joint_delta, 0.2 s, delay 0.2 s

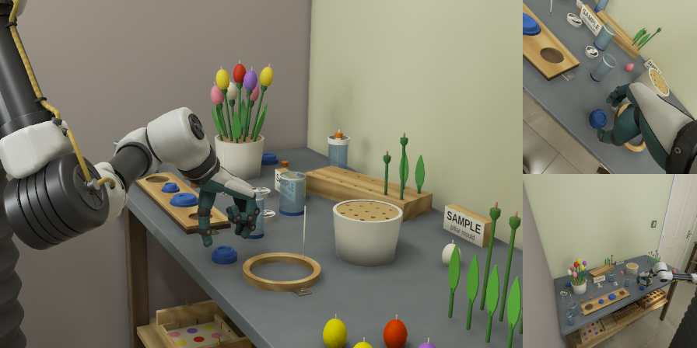R joints -19 29 114 1 -66 47, 350 -391 49, 0 0 -100, 86 -51 0, 57, tips 15 11 124, 24 83 125, 6 83 125, -10 40 66, -21 39 60. Torso joints 443. Base. Camera -781 -861 523, 90 32 -29, 34 -94 1

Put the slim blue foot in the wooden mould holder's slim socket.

R505495498498498495501t500500500i500500500m500500500r500500500l500500500 B500500500
